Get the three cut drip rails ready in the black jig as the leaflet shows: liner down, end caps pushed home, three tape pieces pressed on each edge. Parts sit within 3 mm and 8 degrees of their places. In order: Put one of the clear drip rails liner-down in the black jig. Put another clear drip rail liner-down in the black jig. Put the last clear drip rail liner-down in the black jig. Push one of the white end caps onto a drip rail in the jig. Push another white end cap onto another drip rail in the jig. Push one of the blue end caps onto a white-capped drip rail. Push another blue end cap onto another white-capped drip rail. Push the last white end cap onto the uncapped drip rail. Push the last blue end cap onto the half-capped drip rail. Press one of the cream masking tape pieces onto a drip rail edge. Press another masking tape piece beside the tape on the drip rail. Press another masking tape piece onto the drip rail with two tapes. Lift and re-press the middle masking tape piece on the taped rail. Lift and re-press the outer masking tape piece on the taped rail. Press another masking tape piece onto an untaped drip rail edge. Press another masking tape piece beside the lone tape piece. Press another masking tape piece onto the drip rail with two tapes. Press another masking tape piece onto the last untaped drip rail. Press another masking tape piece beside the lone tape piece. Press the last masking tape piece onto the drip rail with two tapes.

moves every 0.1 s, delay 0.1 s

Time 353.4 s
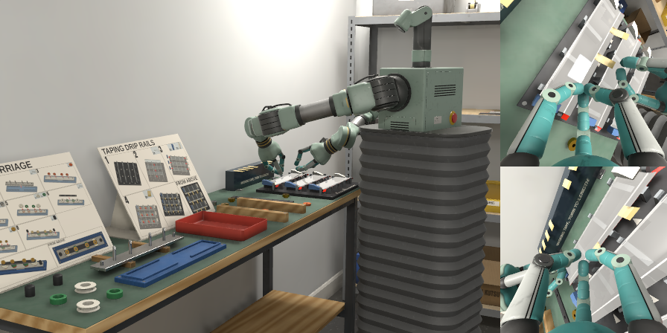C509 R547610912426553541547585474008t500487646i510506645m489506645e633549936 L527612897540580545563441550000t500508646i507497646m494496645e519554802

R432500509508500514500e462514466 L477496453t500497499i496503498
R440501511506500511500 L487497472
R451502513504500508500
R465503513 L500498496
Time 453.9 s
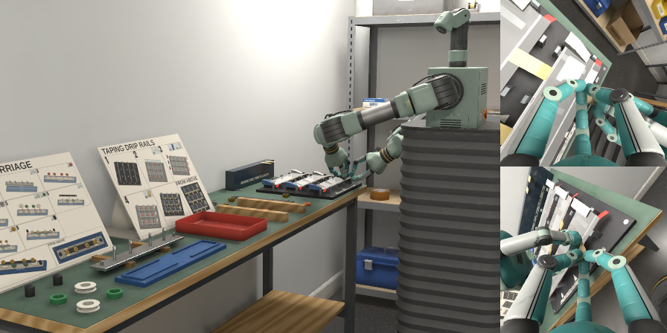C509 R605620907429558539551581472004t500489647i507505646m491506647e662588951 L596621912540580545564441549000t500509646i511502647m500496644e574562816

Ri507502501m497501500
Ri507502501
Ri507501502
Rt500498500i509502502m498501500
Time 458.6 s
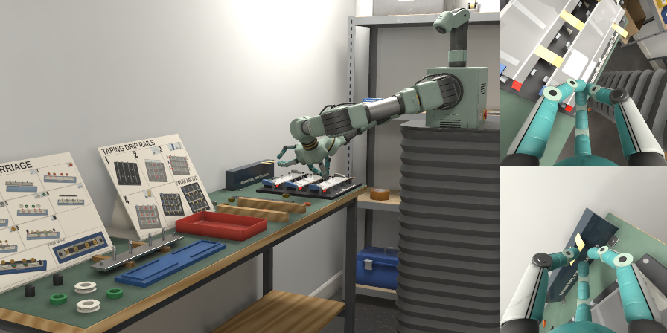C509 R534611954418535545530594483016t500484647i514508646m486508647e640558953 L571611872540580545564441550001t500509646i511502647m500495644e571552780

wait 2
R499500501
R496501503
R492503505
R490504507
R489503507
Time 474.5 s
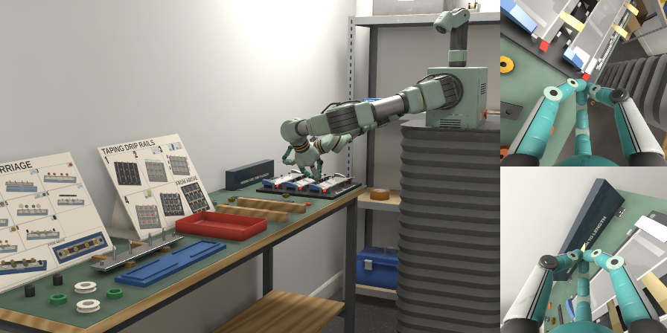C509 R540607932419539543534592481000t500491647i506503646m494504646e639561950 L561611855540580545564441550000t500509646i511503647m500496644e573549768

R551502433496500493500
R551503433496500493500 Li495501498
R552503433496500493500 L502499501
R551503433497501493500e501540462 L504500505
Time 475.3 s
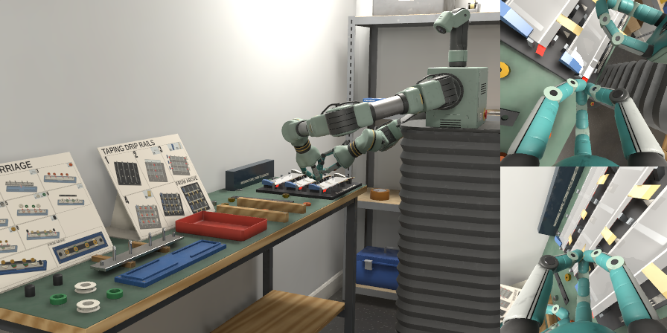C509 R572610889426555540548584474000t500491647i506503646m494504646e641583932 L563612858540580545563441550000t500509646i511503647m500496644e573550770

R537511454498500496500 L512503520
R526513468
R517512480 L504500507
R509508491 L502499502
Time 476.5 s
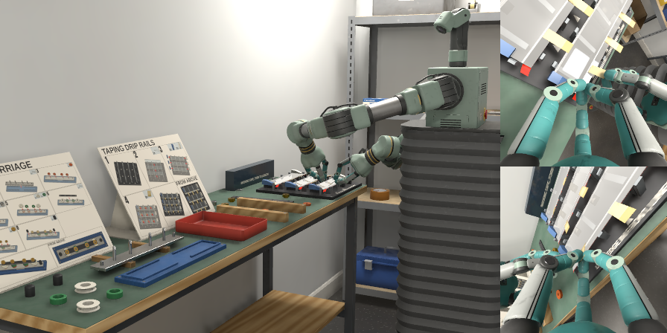C509 R584617872429559539552581472000t500491647i506503646m494504646e649599914 L569614867540580545563441550000t500509646i511503647m500496644e572552776

R505506499 L521508530
R504505499 L518508524
L513508515
L509508508
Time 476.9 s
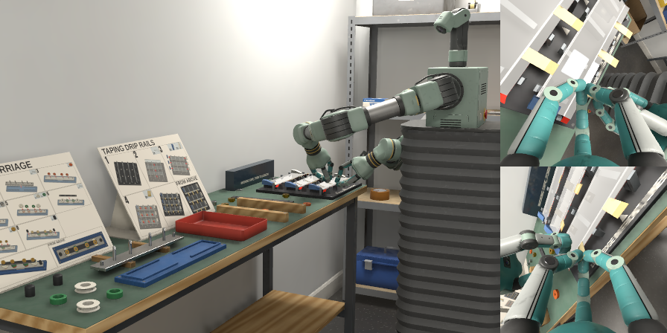C509 R586619872429559539551581471000t500491647i506503646m494504646e649600913 L575617876540580544564441550000t500509646i511503647m500496644e571555783

L507507503
L505506500
L504506499
L503505499
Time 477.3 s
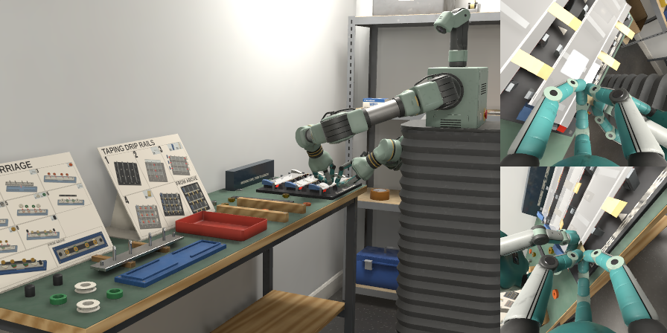C509 R586620872429559539552581471000t500491647i506503646m494504646e650600913 L576620877540580544564441550000t500509646i511503647m500496644e572557785

hold
L502501500
hold
hold
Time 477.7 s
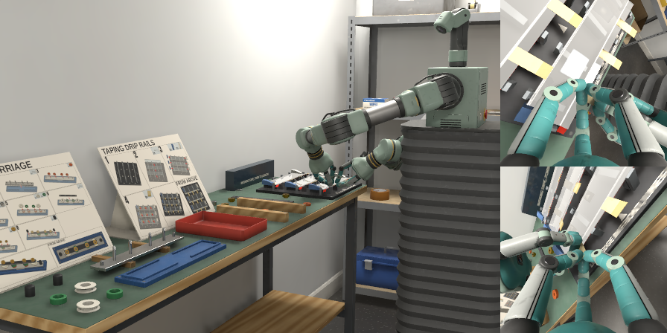C509 R586620872429559539552581471000t500491647i506504646m494504646e650600913 L577621877540580545564441550000t500509647i511503647m500497644e572558784

Rt500503498i497498498m503498498
Rt500499500i499500500m500499500
Rt500498500i501501500m499501500
Rt500497500i503501500m498501500
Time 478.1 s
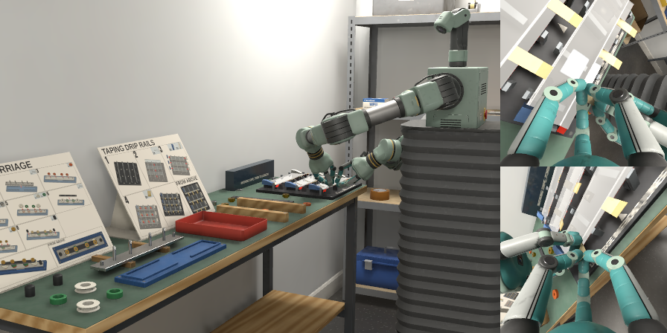C509 R586620872429559539552581471001t500490647i506504647m493504646e650600913 L577621877540580545564441550000t500509647i511503647m500497644e572558784

Rt500497500i504502500m497502500 Lt500497498
Rt500496500i506503500m496502500
Ri507503500m496502500
Rt500499500i507503501
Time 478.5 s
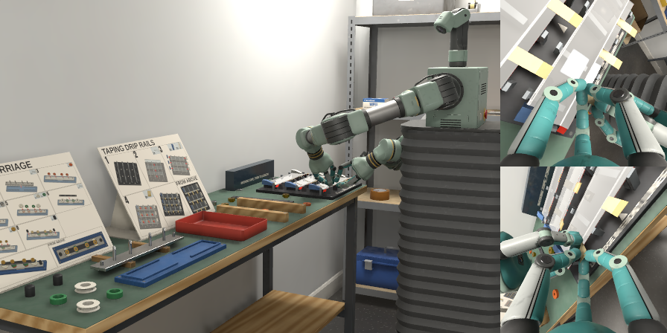C509 R585620871429559539552581471008t500486647i508506646m490506646e649600913 L577621877540580545564441550000t500510646i511503647m500497644e572558784

Ri507502501
Ri507502502
R503499501t500498500i509502502m498501501
R504498500i503501501m498501500
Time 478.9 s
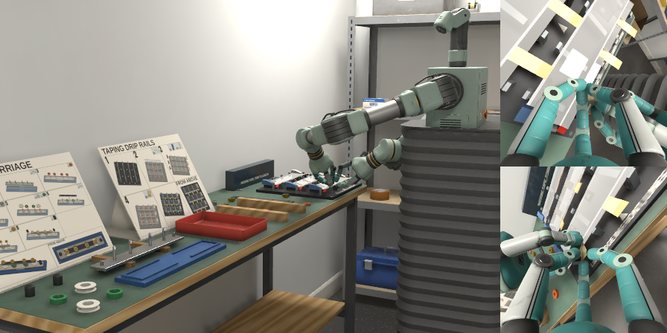C509 R586620871429559539551581471014t500486647i514508646m488507646e649600913 L577621877540580545564441550000t500510646i511503647m501497644e572558784

R506497498i499499500
R508496496
R510495495
R512494494
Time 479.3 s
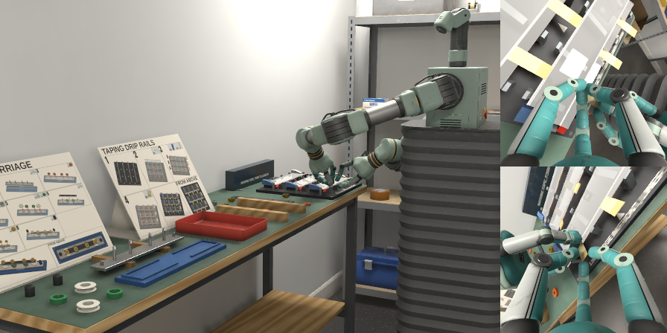C509 R587619871429559539552581471017t500484647i515508647m486508646e651601912 L577621877540580545564441550000t500510646i511503647m501497644e572558784

R513493494i499500500
R512492495
R510490496
R507487498 L502502500
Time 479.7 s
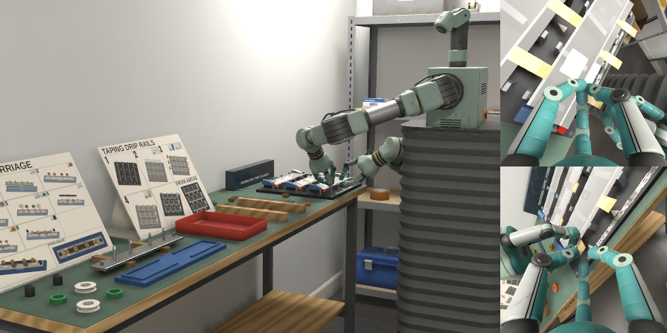C509 R591617869429559539552581471016t500484647i514508647m486508646e654604909 L577621877540580545564441550000t500510646i511503647m501497644e572558784

R505489499e506506490 L503503500
R503492500e504504493 L503505500
Re502502497 L503505500m499501501
hold
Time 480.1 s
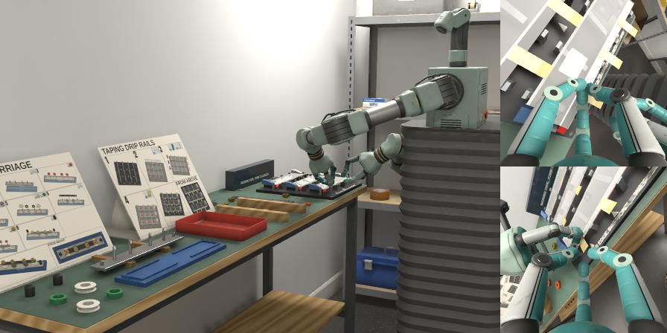C509 R592614868429559539552581471016t500484647i514508647m486508646e656606906 L577621877540580545564441549000t500510646i512504647m501498643e572558784

Lt500497499
hold
Lt500497498m497500501
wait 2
L502498501m497499502
L500493501
L495484496
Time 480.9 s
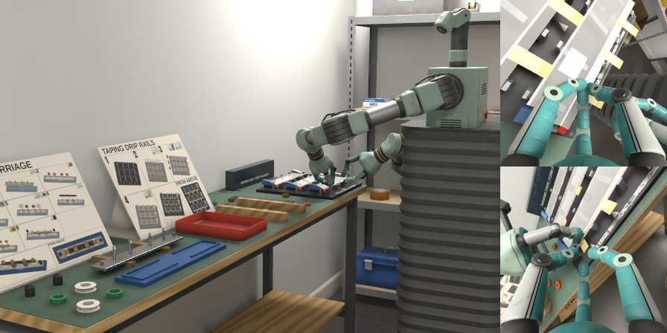C509 R592614868429559539551581471016t500484647i514508647m486508646e657607906 L577621877540580545564441550001t500511646i512504647m501499642e572558784

R501497500 L488475488t500497499i497501498
R500493501 L481463474t500507501i505497500m490496503
R498487505t500496500i504502500m497502500 L479455461t500524502i522488502m475487504
R494480519t500488500i511506500m489506500e502500506 L477447451t500533501i532481501m466482502
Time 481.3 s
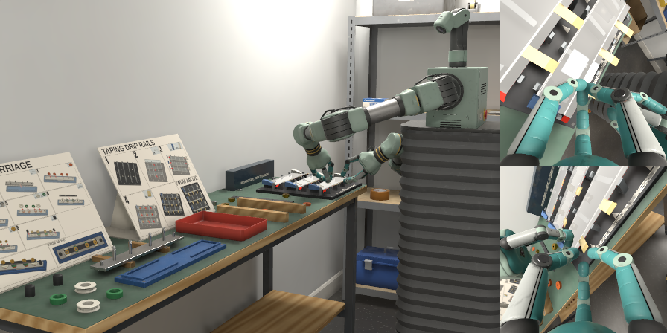C509 R592614869429559539551581471016t500484647i514508647m486508646e657607905 L573615874540580544564441550002t500511646i512503647m498497644e571555781

R491475536t500480500i518510500m482510500e505501514 L478442446t500528499i527480500m471484500
R489472554t500477500i520512500m480512500 L478438445t500515499i515486499
R489471567 L480438446t500505499i504492498
R488471574 L483446454i500496499
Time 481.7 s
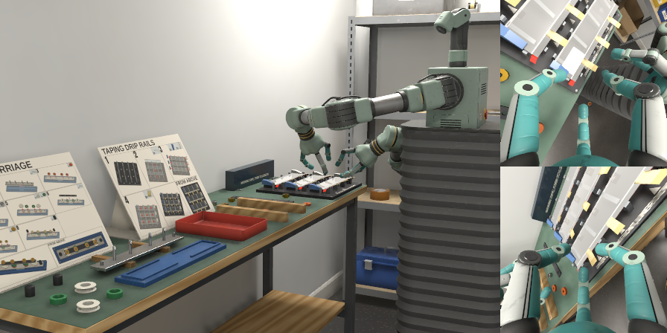C509 R589607877430559539552580471051t500465647i529516647m471517647e658607909 L565598857539580545564441550069t500544647i541483648m466480646e573543768

R488471576 L487458463t500499500i498498500
R488471575 L493474477
R489471575m499500500 Li498499500
R489471575 Lt500499500
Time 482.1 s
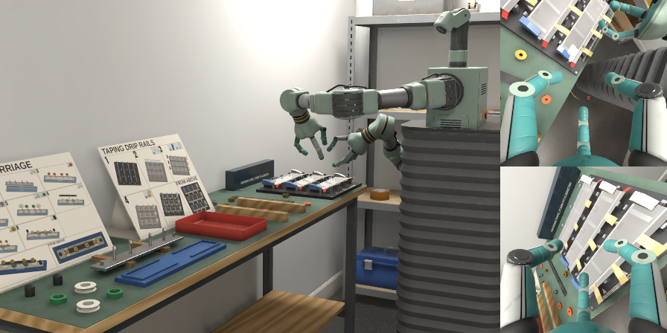C509 R585599901429559539552581471069t500457647i537521647m463522646e658601928 L560583844539580545564441550072t500544647i540479647m463478646e575535758

R489471573
R491475562
R494480548
R497487529 Li499500500m500501501
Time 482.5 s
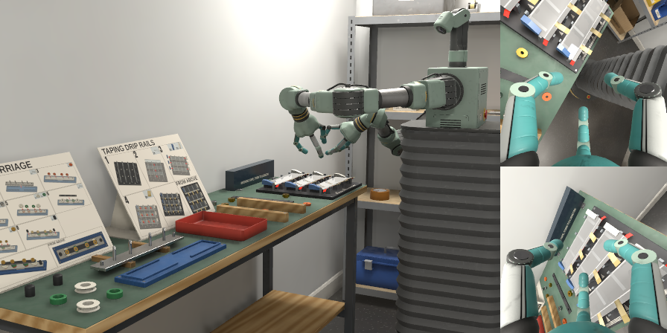C509 R581590924429559539552581471070t500457647i537521647m463522646e661589949 L560582843540580545564441550071t500544647i538479647m463478646e576535758

hold
Lm500501500
hold
hold
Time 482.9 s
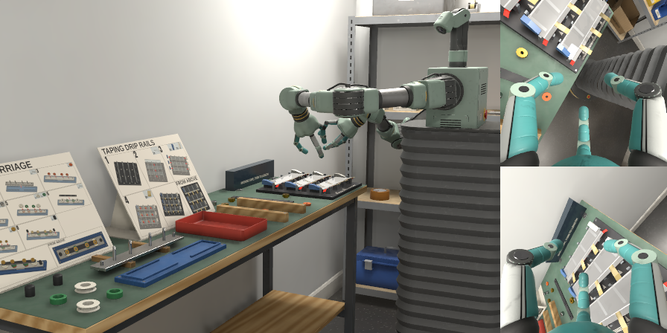C509 R580587932429559539552581471070t500457647i537522647m463522646e663584955 L560582843540580545564441550071t500544647i538479647m462479647e576535758

hold
hold
hold
hold
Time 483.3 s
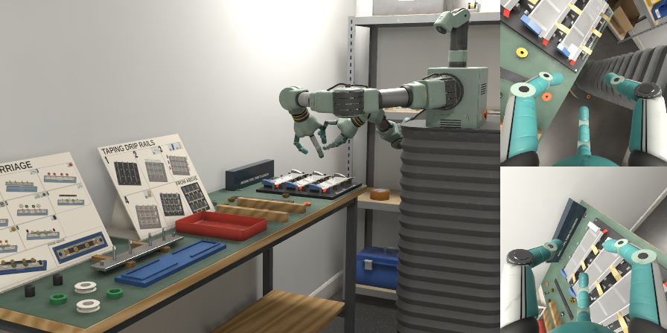C509 R579587932429559539551581471070t500457647i537521647m463522646e663584955 L560582843540580545564441550070t500544647i538479647m463479646e576535758

hold
hold
hold
hold
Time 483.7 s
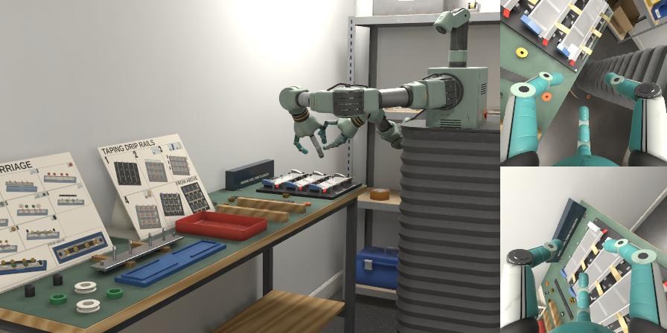C509 R579587932429559539551581471070t500457647i537522647m463522646e663584955 L560582843540580545564441550071t500544647i538479647m463479646e576535758

done
